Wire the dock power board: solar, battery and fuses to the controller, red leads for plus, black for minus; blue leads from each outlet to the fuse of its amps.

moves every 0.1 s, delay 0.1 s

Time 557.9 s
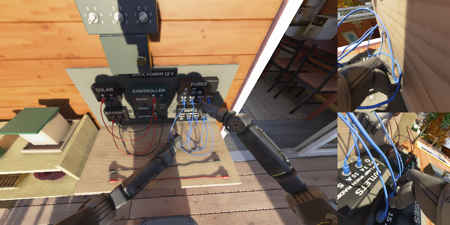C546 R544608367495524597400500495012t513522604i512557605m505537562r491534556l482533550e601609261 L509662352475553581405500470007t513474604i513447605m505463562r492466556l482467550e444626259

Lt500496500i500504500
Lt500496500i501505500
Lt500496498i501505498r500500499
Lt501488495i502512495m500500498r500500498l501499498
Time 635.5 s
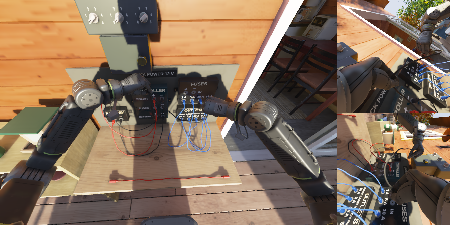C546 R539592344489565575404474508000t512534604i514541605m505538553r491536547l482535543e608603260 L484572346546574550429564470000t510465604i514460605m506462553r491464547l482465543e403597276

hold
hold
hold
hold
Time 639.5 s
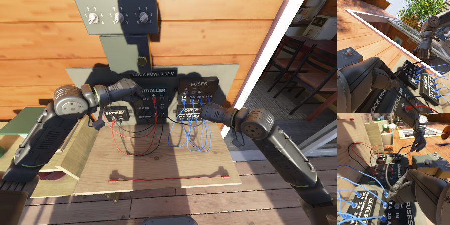C546 R536597339488567573405471512000t512534604i514541605m505538553r491536547l482535543e607606257 L477571335548573549430565470000t509465604i514460605m506462553r491464547l482465543e396597269

R487518481495503504500 L476510464499502499500
R487519481495503505500 L476514465499502499500e477497451
R487521481495503505500 L476519468499502499500
R487522482496503505500 L476522470
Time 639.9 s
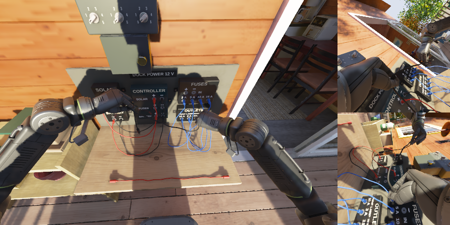C546 R532604333487570570407466517000t513534604i514541605m505538553r491536547l482535543e603612250 L469575324550573547431566471000t509465604i514460605m506462553r491464547l482465543e386595252

R488523483496503504500e485516478 L477526472499501499500
R488523483496503504500e485516478 L477528474498501499500
R489523484496502504500e485514478 L478530475
R489524484496502504500e486513478 L478531477
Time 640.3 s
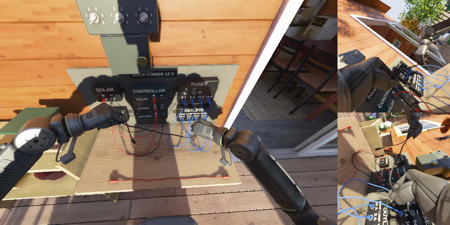C546 R528610329486572568409463521000t513534604i514541605m505538553r491536547l482535543e600615245 L463582317551573546431567471000t509465604i514460605m506462553r491464547l482465543e383595239

R490524485496502503500t503518492i504481490e487511478 L478532479498500501500
R490524486496502503500 L479533480498500503500
R491523487497502503500 L479533482498499505500
R491521488497502503500 L480534483498499505500
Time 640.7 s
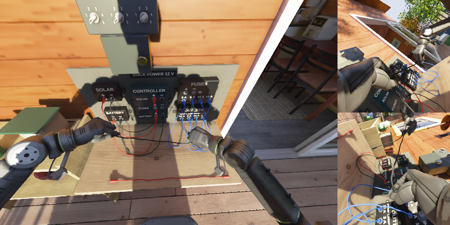C546 R525618324485575565411461525000t513534604i514541605m505538553r491536547l482535543e595620237 L455593310550574544430565470000t509465604i514460605m506462553r491464547l482465543e385598223

R492519489497502503500 L481533485497499505500
R494517490 L483531486497499505500
R495515491498502502500 L485528488498499505500
R496513492498501502500 L487524490498499505500
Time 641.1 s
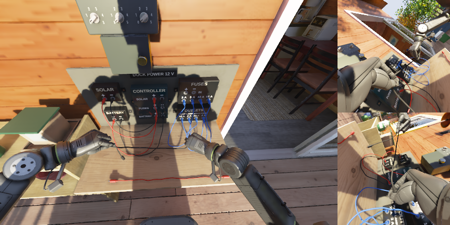C546 R522623321484576563413459528000t513534604i514541605m505538553r491536547l482535543e593621233 L450602306546577543428561467000t509465604i514460605m506462553r491464547l482465543e388600216

R496511494 L489519492
R497509495 L492515493499499503500
R498506497499500501500 L494510495
L496506497
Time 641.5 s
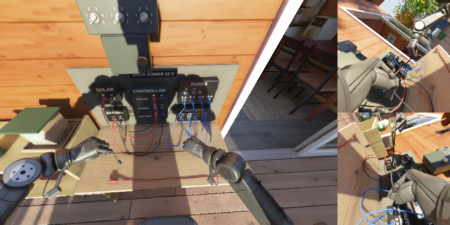C546 R521627320484577562414459529000t513534604i514541605m505538553r491536547l482535543e591622230 L447608304543580543426558466000t509465604i514459605m506462553r491464547l482465543e390601211

L498503498
R501501499
hold
hold
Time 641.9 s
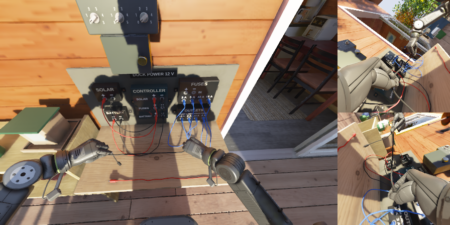C546 R521627319483577561414458530000t513534604i514541605m505538553r491536547l482535543e591622230 L446610304542580543426558466000t509465604i514459605m506462553r491464547l482465543e391601209

hold
hold
hold
hold
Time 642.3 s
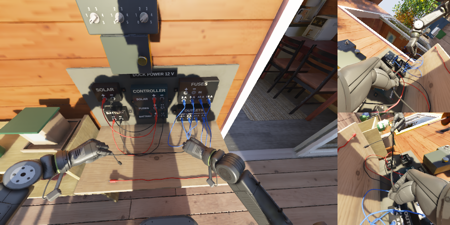C546 R521627319483577561414458530000t513534604i514541605m505538553r491536547l482535543e591622229 L446610304542580543426558466000t509465604i514459605m506462553r491464547l482465543e391601209

Rt502518492
hold
hold
hold
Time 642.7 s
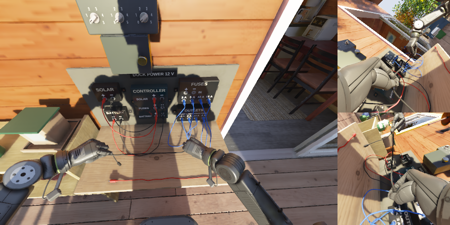C546 R521627319483577561414458530000t513534604i514541605m505538553r491536547l482535543e591622229 L446610304542580543426557465000t509465604i514459605m506462553r491464547l482465543e391601209

hold
hold
hold
hold
